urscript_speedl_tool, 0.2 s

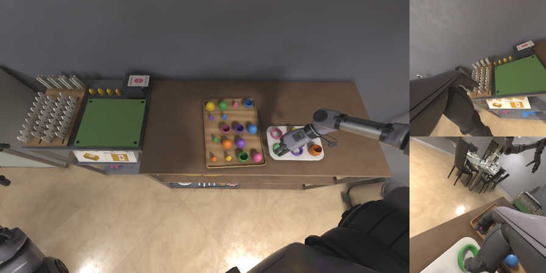R 383 767 246, 0 100 0, -93 0 -37, 60, tips 15 9 124, 24 84 125, 5 84 126, -11 40 66, -27 38 59. L -583 485 114, 0 100 0, 49 0 -87, 96, tips 15 12 123, 26 -105 124, 5 -106 125, -16 -106 122, -40 -102 103. Camera 851, 0 92 38, 100 0 0

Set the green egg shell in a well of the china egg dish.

speedl(in_tool([-0.062, 0.216, 0.003, 0.02, 0.02, -0.07]), a=5) # right
rq_move(95) # right
set_thumb([0.000, 0.000, 0.000]) # right
set_index([0.000, 0.000, 0.000]) # right
set_middle([0.000, 0.000, 0.000]) # right
set_ring([0.000, 0.000, 0.000]) # right
set_little([0.000, 0.000, 0.000]) # right
speedl(in_tool([0.000, 0.000, 0.000, 0.00, 0.00, 0.00]), a=5) # left
rq_move(0) # left
set_thumb([0.000, 0.000, 0.000]) # left
set_index([0.000, 0.000, 0.000]) # left
set_middle([0.000, 0.000, 0.000]) # left
set_ring([0.000, 0.000, 0.000]) # left
set_little([0.000, 0.000, 0.000]) # left
